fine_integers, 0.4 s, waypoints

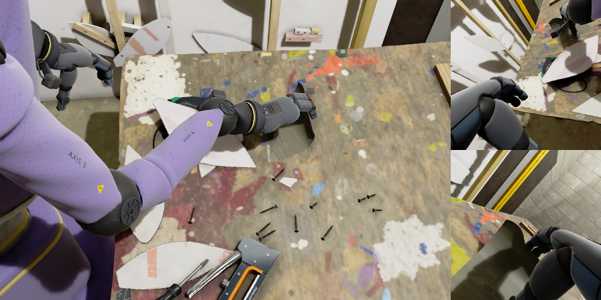R 604 -355 34, 37 -19 -91, 79 -44 41, 81, tips 15 -8 105, 26 88 106, 7 88 106. L 342 -62 154, -13 0 -99, -99 0 13, 83, tips 17 11 104, 26 -92 107, 7 -92 107. Camera 58 -660 881, 41 36 -84, 65 -76 -1
60411,-35491,3357,23808,13985,3143,8097,1525,-807,10467,2632,8849,10646,718,8850,10646,34169,-6160,15362,21535,-21548,-1426,8260,1675,1076,10425,2632,-9176,10656,718,-9176,10656

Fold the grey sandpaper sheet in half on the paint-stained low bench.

59866,-35316,2814,23448,13689,3364,5454,1700,937,10748,2632,7633,10732,718,8025,10736,34196,-6162,15359,21536,-21547,-1439,8260,1675,1076,10425,2632,-9174,10657,718,-9174,10657
